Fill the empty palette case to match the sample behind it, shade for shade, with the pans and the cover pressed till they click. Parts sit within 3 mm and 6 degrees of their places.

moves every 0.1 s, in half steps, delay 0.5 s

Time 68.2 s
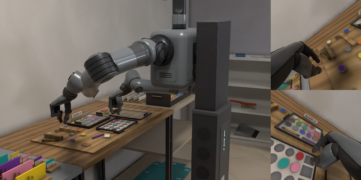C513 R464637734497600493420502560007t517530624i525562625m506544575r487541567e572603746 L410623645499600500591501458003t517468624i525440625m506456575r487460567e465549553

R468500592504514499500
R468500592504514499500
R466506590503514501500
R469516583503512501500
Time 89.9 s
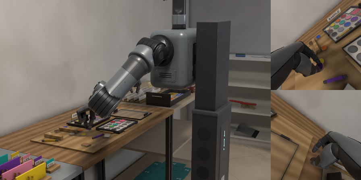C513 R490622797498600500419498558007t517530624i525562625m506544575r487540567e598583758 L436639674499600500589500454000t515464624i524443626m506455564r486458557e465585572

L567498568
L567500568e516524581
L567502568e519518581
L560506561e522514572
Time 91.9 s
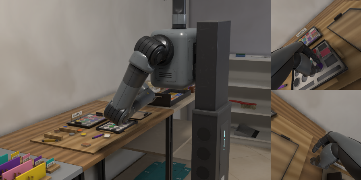C513 R490622797498600500419498558007t517530624i525562625m506544575r487540567e598583758 L476647715500600500589500454000t515464624i524443626m506455564r486458557e474606616

L501538497
R498504504 L502536499
L500520500
R499504506 L500506500
L499502498
R500498500
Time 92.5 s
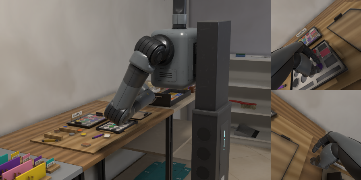C513 R491621796498600501419498558007t517530624i525562625m506544575r487540567e598583758 L476647715499600502589502454000t513465624i524444625m506455564r486458557e475606616

hold
R497498499
R497500499
hold
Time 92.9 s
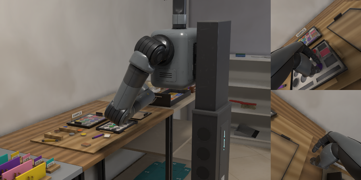C513 R491622797498600500419498558007t517530624i525562625m506544575r487540567e598583757 L476647715499600501589501454000t513465624i524444625m506455564r486458556e475606616

Rt500496501i501506501m500500504
Rt500483502i502521503m500505522
Rt500468501i503533501m500529543
Rt500463498i503533498m500552543
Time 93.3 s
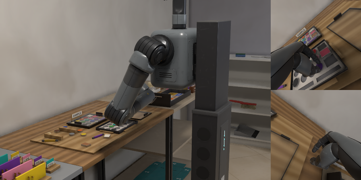C513 R491622797498600500419498558007t517530624i525562625m506544575r487540567e598583758 L476647715500600501589501454000t514465624i524444625m506455564r486458557e475606616

Rt500473496i502524496m500552526
Rm500538507
Rm500518500
hold
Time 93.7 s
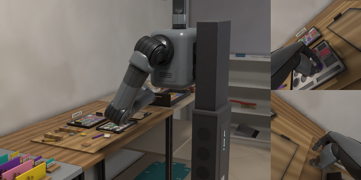C513 R491622797498600500419498558024t517520625i526576628m506545589r487540567e598583758 L476647715500600501589501454000t514465624i524444625m506455564r486458556e475606616

Rt500502501i500497501m500497500
Rt500508502i499492501m500490500 L499500498t504490497i499508497m500500502r500500502
Rt500511502i499489501m500488500 Lt503498499i500500499m500500506r500502506
Rt500513501i499490500m500489500 Lt503504500i501495500m500502509r500502507
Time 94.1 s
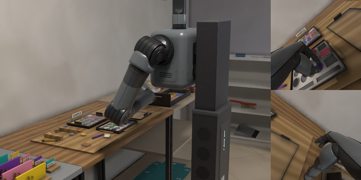C513 R490622797498600500419498558096t517489623i529604624m506599625r487540567e598583758 L476647715500600501589501454000t514465624i524444625m506455564r486458556e475606616

Ri500495498m500488500 L500498500t503505500i501494500m500501508r500501506
Ri500495499m500488500 L500492500i501494500m500500506r500500505e493496504
Rt500504499i499491500m500488500 L497484499t501504500i500497500
R501500502t500508500i499489500m500488500 L474472491t500501500
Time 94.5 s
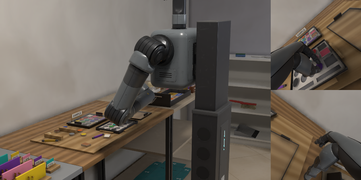C513 R490622797498600500419498558090t517492623i528598626m506599625r487540567e598583758 L476647715500600501589500454000t514465624i524443625m506455565r487458558e475606616

Rt500510500i499490500m500488500 L451466480
Rt500509500i499490500m500488500 L427478470t500499500i500501500
R499500498t500508500i499488500m500488500 L410492466
Rt500509500i499487500m500494500 L403500464e465474451
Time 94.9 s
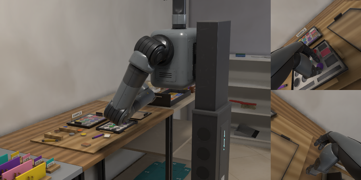C513 R490622797498600500419498558067t517503624i527589625m506585625r487540567e598583758 L476646715500600500589500454006t517470624i525438625m506456574r487459565e474606616

R499500498t500511499i499493499m500495499 L405502463e466472453
Rt500512499i499494499 L405500463e473472456
Rt500501499 L406502464e476472461
Rt500503499i500495499m500497499r500500499 L406502464
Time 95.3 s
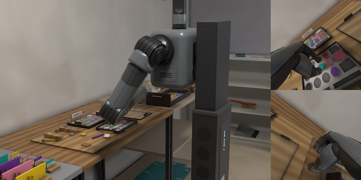C513 R491622797498600500419498558043t517514624i526575625m506570625r487540567e598583758 L463640710500600500589500454007t517470624i525437625m506456575r487459567e470604611

Rt500503500i500499500m500500501r500500501 L406502464
Rt500503501r500500501 L405502463
Rt500503501m500501501r500500501 L405500463
R500500500t500501500m500499499r500500499 L406500464e479470480
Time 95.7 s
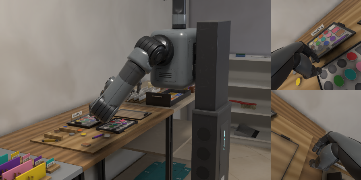C513 R490622797498600500419498558022t517526623i525564624m506563624r487540567e598583758 L442640702500600500589500454006t517470624i525438625m506456575r487459567e463598601

Rt500506499i500498500m500497499r500500498 L406502464e478468486
Rt500502500i500501500m500501500r500500499 L403500464
Rm500501500 L406502464
Rr500500501 L406502464498500501500
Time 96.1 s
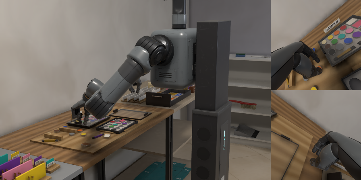C513 R490622797498600500419498558018t517528623i525562624m506563625r487540567e598583758 L423641695500600501589500454006t517470624i525438625m506456575r487459567e458592593

L413506467
L436516476
L464528486
L487524494
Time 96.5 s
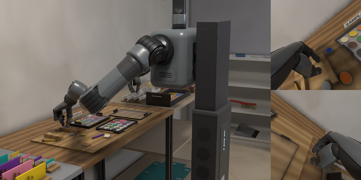C513 R490622797498600500419498558014t517531623i525562624m506562624r487540566e598583757 L399640686500600501589500454006t517470624i525438625m506456575r487459567e454586590

L496518498
L502516499
L503512501
L501506502
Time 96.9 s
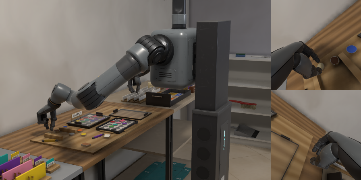C513 R490622797498600500419498558016t517530624i525563624m506563624r487540567e598583757 L383643680500600500589500454006t517470624i525438625m506456575r487459567e451582591

L500506500
hold
Li500499500
Lt500496499i500502500
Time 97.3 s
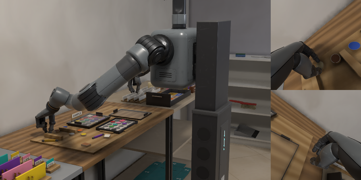C513 R490622797498600500419498558016t517530624i525563624m506563624r487540567e598583757 L382647679499600500589501454006t517470624i525438625m506456575r487459567e452583593

R500500500 L501506502t500494499i500504500
Lt500494500
Li499505500
Lt500494500i499506500
Lt501492499
L502508499i499508499
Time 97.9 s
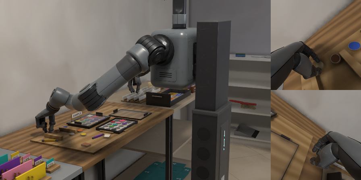C513 R491622797498600500419498558016t517530624i525563624m506563624r487540567e598583758 L382647679499600500589501454006t517470624i525439625m506456575r487459567e452584593

Lt501495498i500505498
Lt501492497i499508496m500500498r500500499
L501510497t502488496i499512495m500500497r500500497
Lt502486496
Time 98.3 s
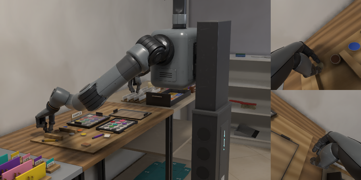C513 R491622797498600500419498558016t517530624i525563624m506563624r487540567e598583757 L382647680499600501589501454001t516466624i525441626m506456575r487459567e452584593

L502508496m500500497r500500497
L501506497m500500497r500500497
L501506497t502487496m500500497
L501500497m500500497r500500497
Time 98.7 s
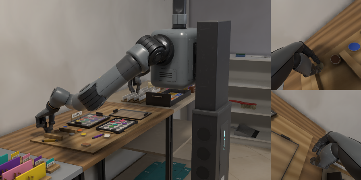C513 R491622797498600500419498558016t517530624i525563624m506563624r487540567e598583757 L382647680499600501589501454000t516466624i524443626m506456575r487459566e452584593

L501478497
L504456499m500500497r500500497e490480485
L530454509
L560470518m500500497r500499498
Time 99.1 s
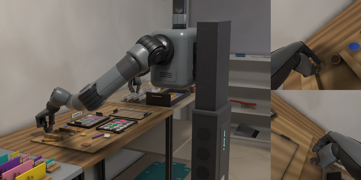C513 R491622797498600500419498558016t517530624i525563624m506563624r487540567e598583757 L382647680499600501589501454000t515465624i524443626m506456571r487459563e452584593

R500500500 L582486525
L593494527
L597498529m500499498r500499499
L598500531
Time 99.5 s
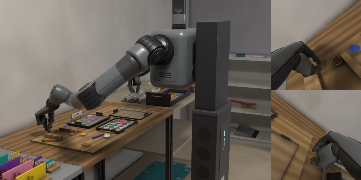C513 R490622797498600500419499558016t517530624i525563624m506563624r487540567e598583758 L382642679499600500589501454000t515465624i524443626m506456567r487459559e451582591

L598500531e514522507
L599500530e515522512
L598498531e518526517
L598500531e520528523
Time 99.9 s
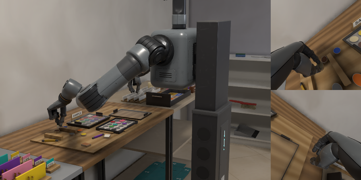C513 R490622797498600500419498558016t517530624i525563624m506563624r487540567e598583758 L399638684499600500589501454000t515465624i524443626m506456565r487458557e453584588

L597502529e519530525
L591506528e521530527
L567518520
L538528513
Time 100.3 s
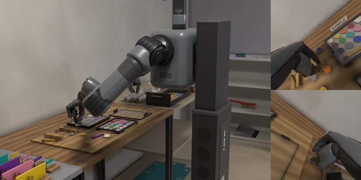C513 R490622797498600500419498558016t517530624i525563624m506563624r487540567e598583758 L421638691499600500589501454000t515465624i524443626m506455563r486458557e457589590

L516520506
L506506501502500499500
hold
hold
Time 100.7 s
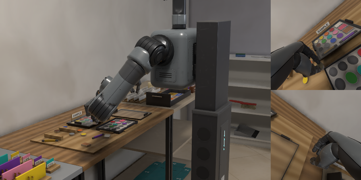C513 R490622797498600500419498558016t517530624i525563624m506563624r487540567e598583758 L442639697499600500589501454000t515465624i524443626m506455563r486458557e462596595

L498508501
L498518501
L500518500
L500514500
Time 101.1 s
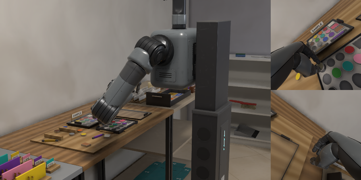C513 R490622797498600500419498558016t517530624i525563624m506563624r487540567e598583758 L447643699500600500589500454000t515465624i524443626m506455563r486458557e464598597

hold
hold
hold
L500518500
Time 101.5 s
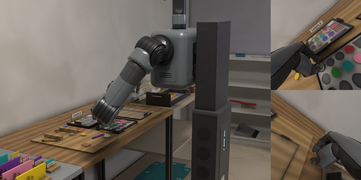C513 R490622797498600500419498558016t517530624i525563624m506563624r487540567e598583758 L447645699500600500589500454000t515465624i524443626m506455563r486458557e465599597

L500532500
L502536499
R498502504
R496504505 L502520499
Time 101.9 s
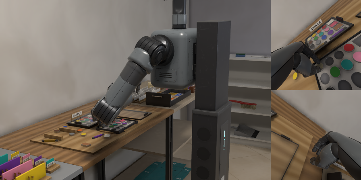C513 R490622797498600500419498558016t517530624i525563624m506563624r487540567e598583758 L447646699500600500589500454000t515465624i524443626m506455563r486458557e465599597

L502504499
L502500499e494496499
hold
hold
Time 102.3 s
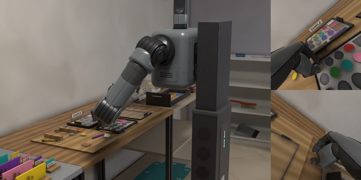C513 R491621796498600501419498558016t517530624i525563624m506563624r487540567e598583758 L447647699499600502589502454000t514466624i524445625m506455563r486458557e466599597

R499498498 L501500497
hold
Lt504491497i500507496m500501503r500500502
Lt503498499i500499499m500502507r500502506
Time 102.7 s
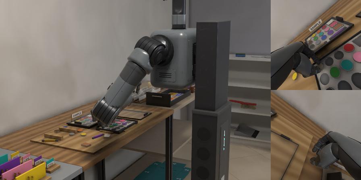C513 R491622797498600500419499558016t517530624i525563624m506563624r487540567e598583758 L447647699500600500589500454000t514466624i524445625m506455563r486458557e465599597

L500498500t503503500i501494500m500499508r500501506
L500496500t503504500m500500509r500501506
L500490500t502505500i501495500r500501505
L496482498t500502500i500498500
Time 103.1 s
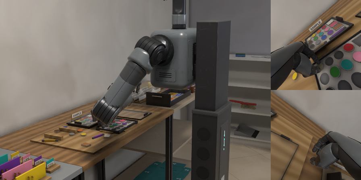C513 R490622797498600500419498558016t517530624i525563624m506563624r487540567e598583758 L447647699500600500589500454000t514466624i524444625m506455563r486458557e465599597

L477476487
L455474472
L437484460
L424494452e482466455
